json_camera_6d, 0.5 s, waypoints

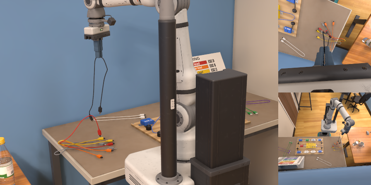R -169 -159 1607, 4 95 31, -56 28 -78, 3. Base. Camera 1576, -3 -96 -29
{"arm": {"position": [-0.169, -0.159, 1.607], "rotation": [0.826, 0.144, -0.545, -0.563, 0.277, -0.779], "gripper": 0.003}, "base": [0.000, 0.000, 0.000]}

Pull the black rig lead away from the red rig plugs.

{"arm": {"position": [-0.152, -0.179, 1.622], "rotation": [0.821, 0.146, -0.552, -0.570, 0.276, -0.774], "gripper": 0.005}, "base": [0.000, 0.000, 0.000]}
